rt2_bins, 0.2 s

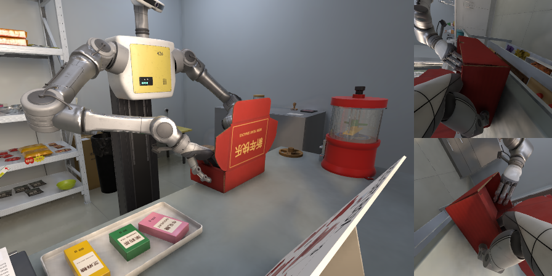R 627 -138 830, 48 1 -88, 0 100 1, 12, tips 21 61 123, 27 86 137, 11 93 141, -12 92 132. L 622 135 830, 73 -1 -68, -1 100 -2, 6, tips 19 -53 128, 27 -75 137, 7 -75 135, -13 -75 134. Base. Camera 1115 -640 1165, -68 69 -25, 71 70 0

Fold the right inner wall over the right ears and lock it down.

0 129 128 126 126 148 128 255 128 128 128 128 128 128 128 128 128 128 128 128 128 128 128 128 128 128 255 128 128 128 128 128 128 128 128 128 128 128 128 128 128 128
